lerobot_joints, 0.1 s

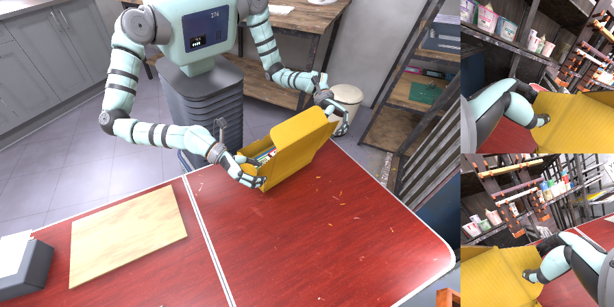R joints 38 46 -35 100 15 -33 133, 633 -149 158, 47 81 -34, 87 -50 0, 34, tips 13 16 105, 17 63 105, 4 63 105. L joints 28 14 -3 99 39 -46 78, 633 144 156, 47 -81 -35, -86 -50 0, 24, tips 12 -21 104, 18 -58 105, 3 -57 105. Torso joints 185. Base. Camera 893 -396 636, -57 34 -75, 55 83 -5
{"right_j1.pos": 37.8, "right_j2.pos": 45.6, "right_j3.pos": -34.7, "right_j4.pos": 99.6, "right_j5.pos": 14.6, "right_j6.pos": -32.8, "right_j7.pos": 133.5, "right_grip.pos": 42, "right_thumb_x.pos": 13.0, "right_thumb_y.pos": 16.3, "right_thumb_z.pos": 104.5, "right_index_x.pos": 17.5, "right_index_y.pos": 62.6, "right_index_z.pos": 105.3, "right_middle_x.pos": 3.6, "right_middle_y.pos": 62.7, "right_middle_z.pos": 105.2, "left_j1.pos": 27.9, "left_j2.pos": 14.0, "left_j3.pos": -2.6, "left_j4.pos": 98.9, "left_j5.pos": 39.1, "left_j6.pos": -46.0, "left_j7.pos": 78.4, "left_grip.pos": 30, "left_thumb_x.pos": 12.2, "left_thumb_y.pos": -21.0, "left_thumb_z.pos": 104.3, "left_index_x.pos": 17.7, "left_index_y.pos": -57.6, "left_index_z.pos": 105.4, "left_middle_x.pos": 3.3, "left_middle_y.pos": -57.5, "left_middle_z.pos": 105.4, "t1.pos": 184.9, "forward.pos": 0.0, "left.pos": 0.0, "turn_left.pos": 0.0}

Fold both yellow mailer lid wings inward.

{"right_j1.pos": 37.7, "right_j2.pos": 45.4, "right_j3.pos": -34.7, "right_j4.pos": 99.5, "right_j5.pos": 14.4, "right_j6.pos": -32.6, "right_j7.pos": 133.4, "right_grip.pos": 34, "right_thumb_x.pos": 13.0, "right_thumb_y.pos": 21.3, "right_thumb_z.pos": 104.5, "right_index_x.pos": 17.5, "right_index_y.pos": 57.6, "right_index_z.pos": 105.3, "right_middle_x.pos": 3.6, "right_middle_y.pos": 57.7, "right_middle_z.pos": 105.2, "left_j1.pos": 27.9, "left_j2.pos": 13.9, "left_j3.pos": -2.6, "left_j4.pos": 99.0, "left_j5.pos": 39.1, "left_j6.pos": -46.2, "left_j7.pos": 78.5, "left_grip.pos": 22, "left_thumb_x.pos": 12.2, "left_thumb_y.pos": -26.0, "left_thumb_z.pos": 104.3, "left_index_x.pos": 17.7, "left_index_y.pos": -52.6, "left_index_z.pos": 105.4, "left_middle_x.pos": 3.3, "left_middle_y.pos": -52.5, "left_middle_z.pos": 105.4, "t1.pos": 184.9, "forward.pos": 0.0, "left.pos": 0.0, "turn_left.pos": 0.0}
